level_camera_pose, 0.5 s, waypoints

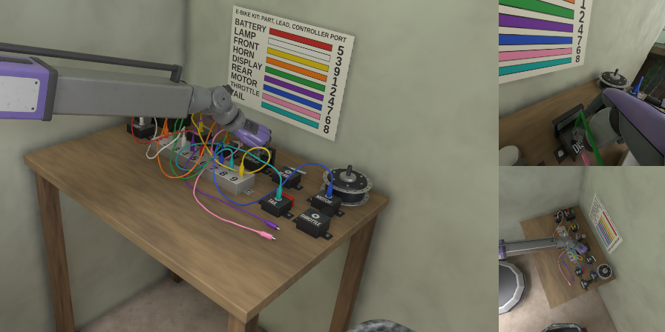R 76 604 1214, 8 87 49, 98 1 -18, 0, tips 16 38 122, 18 61 122, 7 32 69, -8 28 64, -17 31 56. Base. Camera 663, 4 48 88, 100 -9 0
R519651554508587549598501482000t500500500i500500500m500500500r500500500l500500500 B500500500

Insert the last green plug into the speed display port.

R519652554508587548598501482000t503528486i504470488r500500499l501500500
